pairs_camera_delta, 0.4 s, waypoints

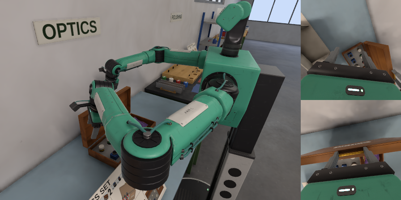R -267 -23 1130, -29 78 56, 46 -40 79, 80. L -251 123 777, -35 76 54, -40 -64 65, 74. Base. Camera 829, 6 -87 -48

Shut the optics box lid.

R: position x=+65 y=+25 z=-26 rotation rx=+2.2 ry=-2.2 rz=+4.1 grip=-12 | L: position x=+0 y=+0 z=+0 rotation rx=-0.1 ry=+0.0 rz=+0.0 | base forward=+0 left=+0 turn_left=+0.0
